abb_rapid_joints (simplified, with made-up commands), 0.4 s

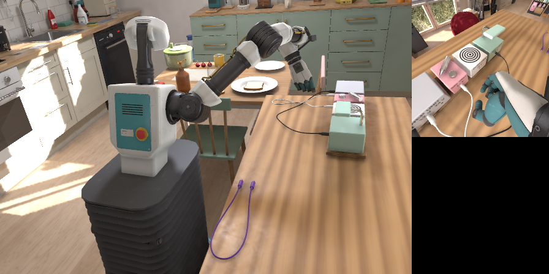R joints -12 138 71 -69 86 -16, 509 -554 914, 36 -35 -87, -91 -34 -24, 10, tips 17 29 106, 18 65 107, 7 44 74, -10 40 66, -21 39 60. Torso joints 122. Base. Camera -918 -646 1468, 81 34 -47, 34 -94 -10
MoveAbsJ [-12.4,138.4,70.8,-68.7,85.9,-16.0], v10, fine, tool0;
g_MoveTo 10.4;
Set_thumb [17.4,29.0,106.0];
Set_index [17.6,65.0,107.5];
Set_middle [6.5,43.8,74.4];
Set_ring [-9.8,40.1,66.1];
Set_little [-20.9,39.2,59.6];
Set_torso [122.3];
Set_base [0.0,0.0,0.0];

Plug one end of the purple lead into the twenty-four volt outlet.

MoveAbsJ [-12.6,138.5,70.7,-68.6,85.8,-16.0], v300, fine, tool0;
g_MoveTo 10.7;
Set_thumb [18.1,28.4,106.4];
Set_index [17.7,64.8,107.5];
Set_middle [6.5,43.9,74.6];
Set_ring [-9.9,40.3,65.2];
Set_little [-20.7,39.2,59.8];
Set_base [-116.7,17.5,0.5];
